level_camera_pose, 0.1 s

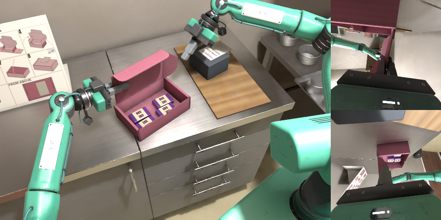R 43 634 782, -58 71 -40, 63 9 -77, 0. L -164 643 659, 82 14 56, -56 -7 83, 8. Base. Camera 786, -3 76 64, 100 4 0
R511658446442571460563509423000 L459661415582514556444493583008 B500500500

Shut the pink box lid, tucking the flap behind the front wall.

R510658445442571460563509423000 L459661415582514556444493583000
